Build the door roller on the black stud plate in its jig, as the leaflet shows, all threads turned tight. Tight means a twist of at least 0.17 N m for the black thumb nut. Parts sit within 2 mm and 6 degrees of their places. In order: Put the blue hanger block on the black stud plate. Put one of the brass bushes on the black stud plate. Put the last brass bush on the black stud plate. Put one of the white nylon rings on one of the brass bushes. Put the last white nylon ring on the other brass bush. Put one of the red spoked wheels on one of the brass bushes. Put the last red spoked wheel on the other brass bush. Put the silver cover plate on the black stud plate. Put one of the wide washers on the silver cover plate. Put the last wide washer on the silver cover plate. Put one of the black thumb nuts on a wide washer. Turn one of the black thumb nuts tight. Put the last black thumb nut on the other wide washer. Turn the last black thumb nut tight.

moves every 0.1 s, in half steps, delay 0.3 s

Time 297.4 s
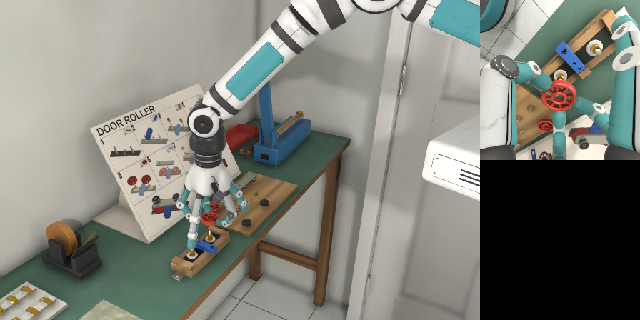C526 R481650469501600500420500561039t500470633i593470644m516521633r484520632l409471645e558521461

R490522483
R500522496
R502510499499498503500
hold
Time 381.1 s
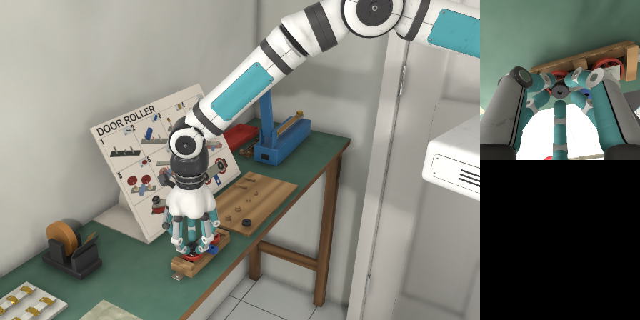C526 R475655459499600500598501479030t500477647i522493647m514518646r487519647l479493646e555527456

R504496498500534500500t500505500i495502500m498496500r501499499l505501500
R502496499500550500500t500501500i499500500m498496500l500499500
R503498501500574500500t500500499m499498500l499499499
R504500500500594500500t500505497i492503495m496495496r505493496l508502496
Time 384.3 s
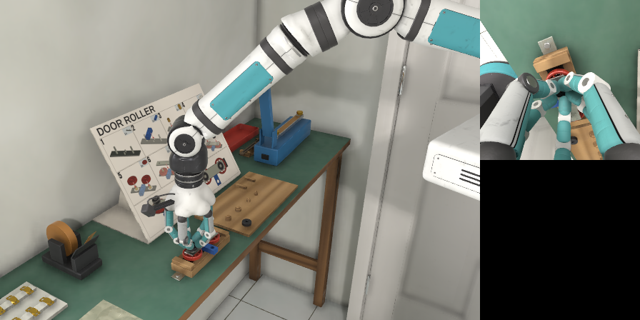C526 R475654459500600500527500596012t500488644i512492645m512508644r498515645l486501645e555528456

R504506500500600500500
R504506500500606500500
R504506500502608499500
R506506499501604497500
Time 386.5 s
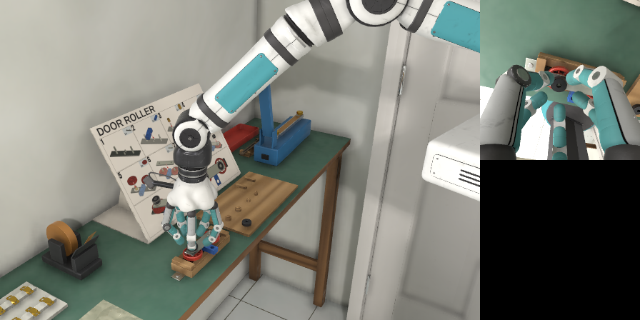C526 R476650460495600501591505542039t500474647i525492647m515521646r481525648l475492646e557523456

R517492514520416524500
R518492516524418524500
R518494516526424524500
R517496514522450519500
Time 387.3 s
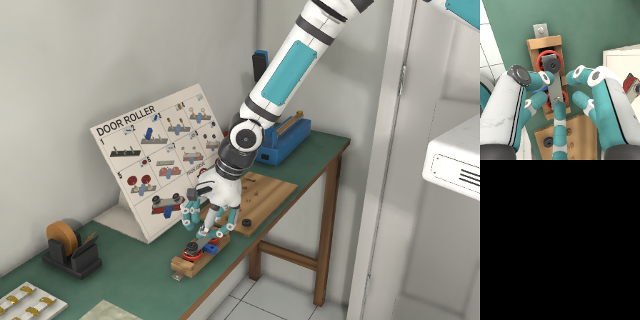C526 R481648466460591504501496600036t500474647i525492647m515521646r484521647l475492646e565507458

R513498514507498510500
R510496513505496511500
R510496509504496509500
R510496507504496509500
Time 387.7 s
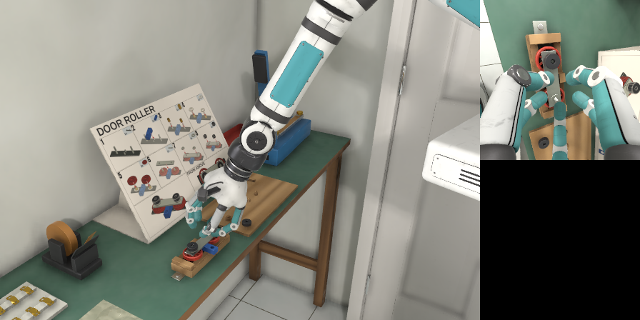C526 R482648467453588505498493600036t500474647i525492647m515521646r484521647l475492646e566506459

R510498509509488511500
R515498513525466511500
R521498517542446512500
R522496519552434509500
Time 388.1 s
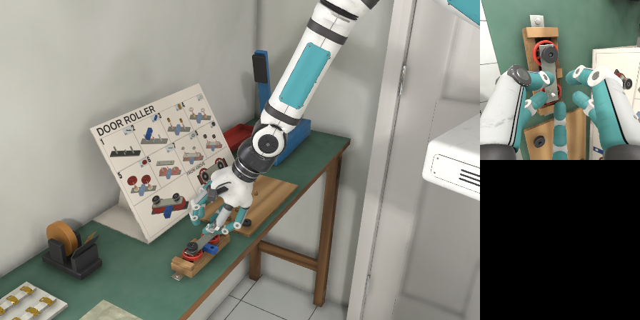C526 R484647469446584506493488599036t500474647i525492647m515521646r484521647l475492646e567505460

R520496520558430507500
R518496520563428503500
R520498520565428497500
R520498520564430496500
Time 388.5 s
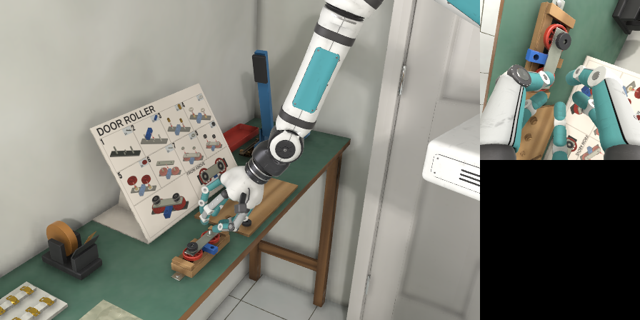C526 R487647473437578509453454575036t500474647i525492647m515521646r484521647l475492646e567504462

R520498520564430491500
R520498520564430487500
R519496518563428483500
R517496519559428480500
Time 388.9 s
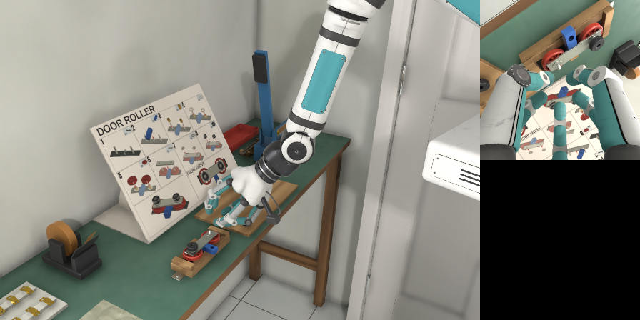C526 R491647478435575511426434513036t500474647i525492647m515521646r484521647l475492646e568504464

R518496520557428477500
R518498520555428476500
R517498519550428474500
R519496522540432467500
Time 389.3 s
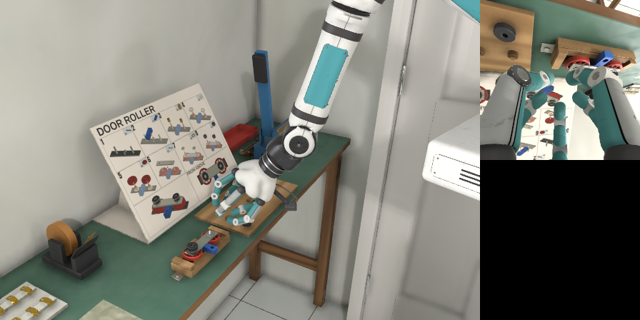C526 R494646481439579512427451453036t500474647i525492647m515521646r484521647l475492646e569503466

R522496525530440460500
R524500529518452457500
R522502530508462455500
R519500527505452458500
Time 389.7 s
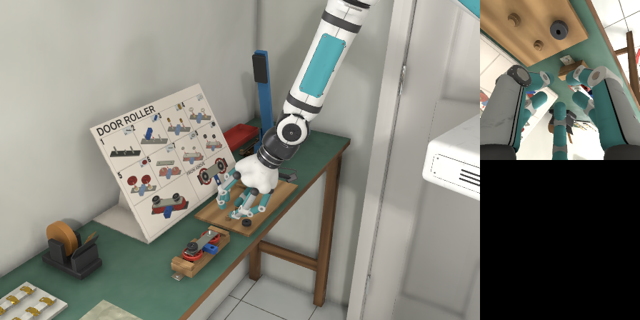C526 R499647486456589511461492408036t500474647i525492647m515521646r484521647l475492646e572500469

R515498519509436465500
R513500514507424473500
R510502513506416475500
R509504511503412477500
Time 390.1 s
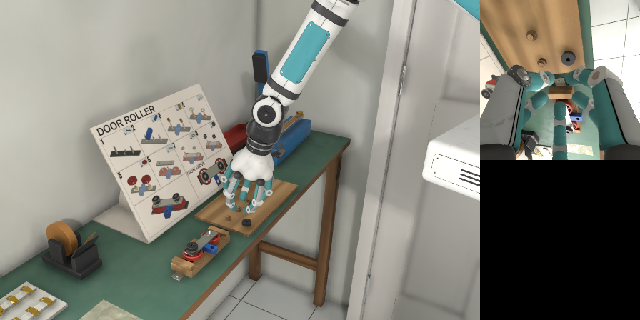C526 R503647492481598505498505400036t500474647i525492647m515521646r484521647l475492646e571502472

R509504509500412480500
R507510506499430487500
R503520503499456494500
R503518501501480497500
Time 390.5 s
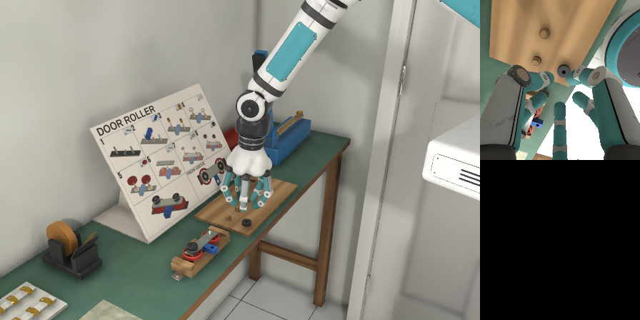C526 R505648494496600501553503415036t500474647i525492647m515521646r484521647l475492646e569505474

hold
hold
R504516498
R504536498
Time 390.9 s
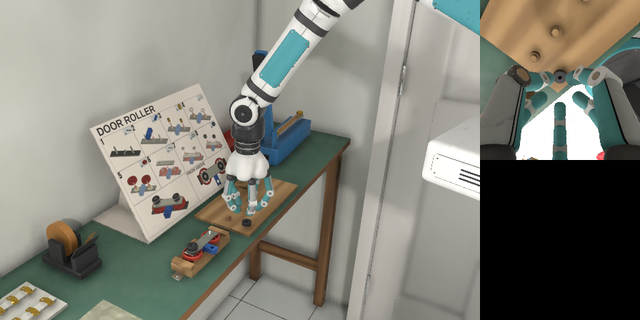C526 R506652494500600500575500434036t500474647i525492647m515521646r484521647l475492646e567510475

R502542499
R502534499
R502526499
R503518501
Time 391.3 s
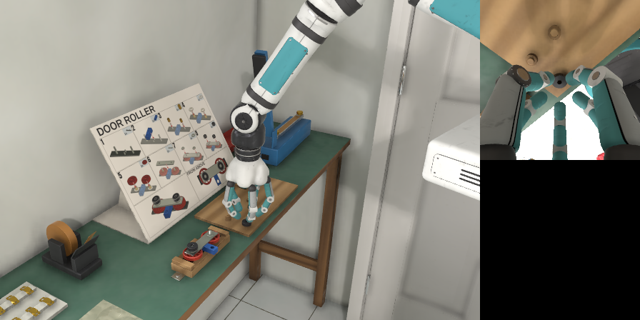C526 R506658494501600500575500433036t500474647i525492647m515521646r484521647l475492646e564514476

R503508501
hold
hold
R502498499
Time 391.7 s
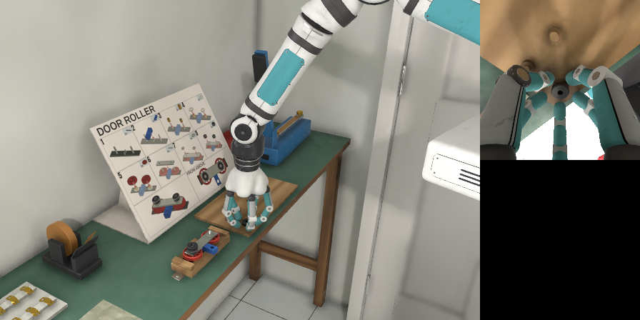C526 R506663494500600500575500433036t500474647i525492647m515521646r484521647l475492646e563517476

Rt500502500i498501500m499499500r501498500l501500500
Rt500505500i495502500m497496500r503496500l504501500
Rt500505500r503496500
Rt500505500i495502500m497496500r503496500l504501500
Rt500505500i495502500m497496500r503495500l505502500
Rt500505500i495501500m497496500r503495500
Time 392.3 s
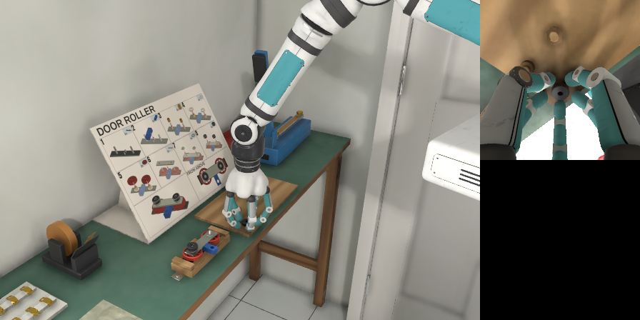C526 R506663494500600500575500433029t500478647i522493647m513518647r486519647l477493647e563517476

Rt500505500i495501500m497496500r504495500l505502500
Rt500501500i499500500m500499500r501499500l505502500
Rt500500499m500500499r501499499l503501500
Rt500505497i493502496m496495497r505494496l505501497
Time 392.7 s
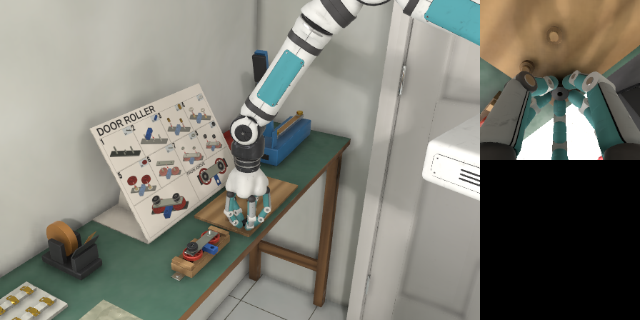C526 R506663494500600500575500433021t500482647i518494647m511515647r489515648l482494647e563517476

Rt500509496i488504494m493491495r507490494l508503495
Rt500508497i490503495m494492496r506491495l507502496
hold
Rl507502496
Rr506491495l507503496
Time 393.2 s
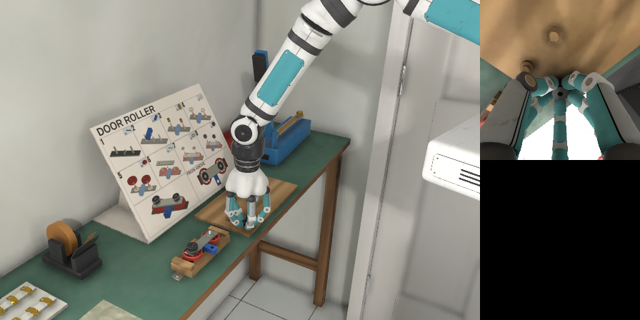C526 R506663494500600500575500433019t500483647i516495647m510515647r489515647l483495647e563517476

Ri491504496m495492496
Ri491504495m495491495
R502494499501498502500t500507496r507491494l508503496
R498474496501494502500r507490494
R491450489500490500500t500508496i490504494
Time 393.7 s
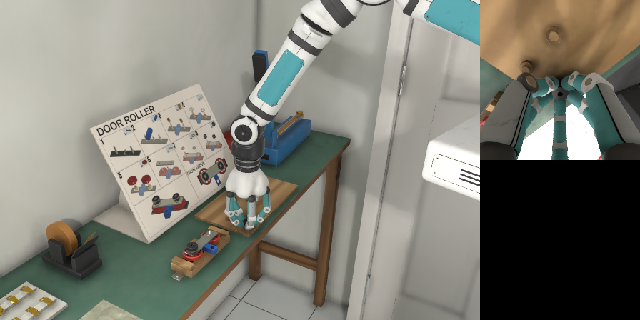C526 R506663494500600500575500433019t500483647i516495647m510515647r489514647l483495646e563517476

R468438468500482500500m494491494l508503495
R448442447500474500500
R434456435500468500500m494490494l509503495
R431474434500468500500
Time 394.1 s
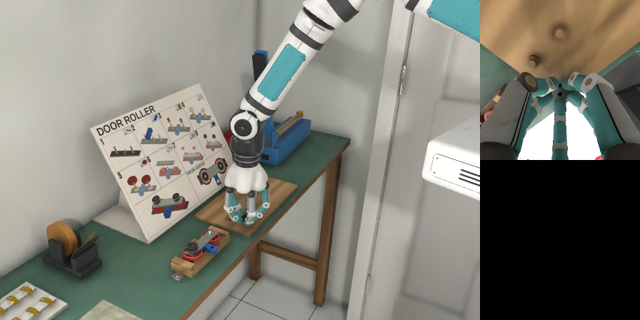C526 R504656492500600500578501438019t500484647i516495647m511515647r489514647l483495646e565512473

R440488444498472501500i489504495r507489494
R457498458498476501500r508489493l509504495
R479510477500484500500t500509496i489504494
R491518491500492500500
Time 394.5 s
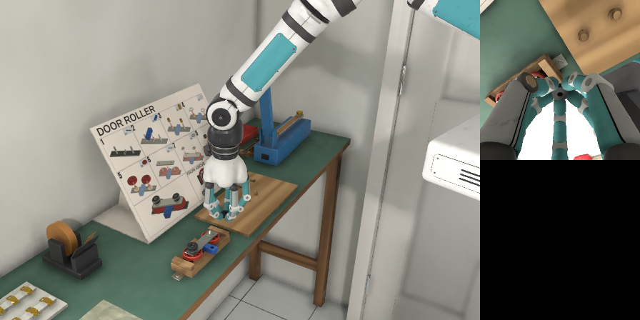C526 R491649480500600501589501455019t500484647i516495647m510515647r489514647l483495646e562514467

R499514498
R502504499
hold
hold
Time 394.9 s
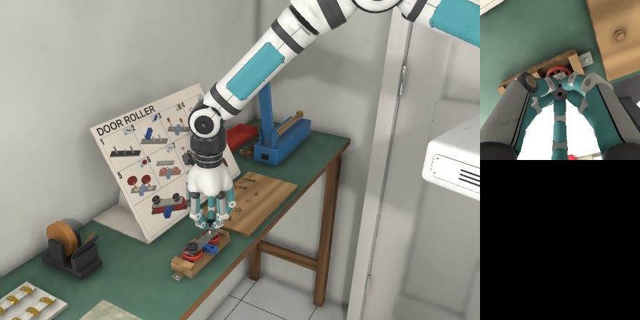C526 R484651474500600500594500467019t500484647i516495647m510514647r490514647l483495646e559520464

R503502501
R501506502
R501506502
R500504500
